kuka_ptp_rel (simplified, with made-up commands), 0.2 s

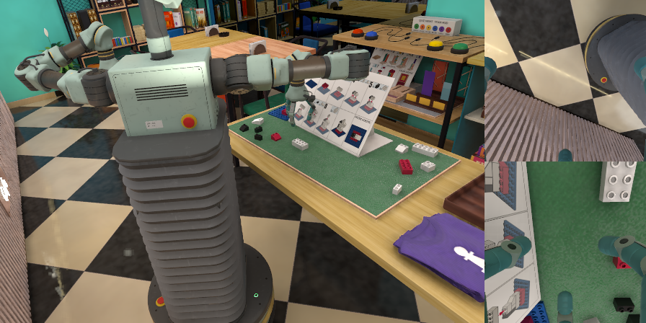R joints 55 87 -66 125 -127 98 97, 324 -432 84, 0 1 -100, -3 100 1, 77, tips 0 -47 147, 40 23 147, -40 23 146. L joints 91 64 -66 132 -125 138 -72, 343 294 252, 0 0 -100, 0 -100 0, 142, tips 0 82 147, 71 -41 147, -71 -41 147. Torso joints 317. Base. Camera -985 -262 702, 85 5 -52, 0 -100 -10

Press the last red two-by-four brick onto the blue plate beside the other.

R: PTP_REL {A1 -2.82, A2 9.66, A3 -3.57, A4 2.85, A5 4.10, A6 -9.63, A7 -14.75}
R: GRIP(77.3)
L: PTP_REL {A1 -0.01, A2 -0.03, A3 -0.05, A4 -0.09, A5 -0.04, A6 -0.01, A7 -0.05}
